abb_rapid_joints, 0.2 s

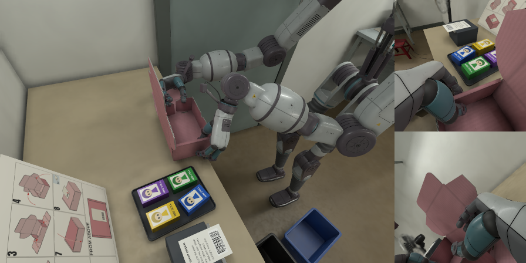R joints 31 12 -4 65 111 -60 -20, 742 -100 892, -6 100 -4, 98 7 20, 36, tips 22 29 154, 30 85 155, 6 86 155. L joints 30 6 -26 96 -18 -100 119, 703 118 835, 43 -22 -88, -3 -97 22, 5, tips 22 -45 152, 30 -70 153, 6 -71 153. Torso joints 551. Base. Camera 892 565 1474, -24 -62 -75, -96 28 7
T_ROB_R: MoveAbsJ [30.9,11.8,-3.5,64.7,111.2,-60.1,-19.8], vmax, fine, tool0;
T_ROB_R: g_MoveTo 35.9;
T_ROB_R: Set_thumb [21.5,29.5,153.7];
T_ROB_R: Set_index [29.9,85.4,154.8];
T_ROB_R: Set_middle [6.0,86.1,154.8];
T_ROB_L: MoveAbsJ [30.4,6.0,-26.1,96.0,-18.5,-100.5,118.6], vmax, fine, tool0;
T_ROB_L: g_MoveTo 4.9;
T_ROB_L: Set_thumb [21.6,-45.2,151.8];
T_ROB_L: Set_index [29.6,-69.8,153.2];
T_ROB_L: Set_middle [6.0,-71.3,153.4];
Set_torso [550.7];
Set_base [0.0,0.0,0.0];

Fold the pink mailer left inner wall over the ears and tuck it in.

T_ROB_R: MoveAbsJ [31.0,11.4,-3.1,64.0,111.7,-60.7,-21.2], vmax, fine, tool0;
T_ROB_R: g_MoveTo 40.4;
T_ROB_R: Set_thumb [11.4,24.9,152.8];
T_ROB_R: Set_index [30.0,85.6,154.9];
T_ROB_R: Set_middle [5.7,85.6,154.3];
T_ROB_L: MoveAbsJ [30.6,6.0,-25.8,96.1,-18.2,-100.4,118.3], vmax, fine, tool0;
T_ROB_L: g_MoveTo 0.0;
T_ROB_L: Set_thumb [23.6,-63.8,145.3];
T_ROB_L: Set_index [29.3,-60.3,149.8];
T_ROB_L: Set_middle [6.0,-68.4,151.9];
Set_torso [549.9];
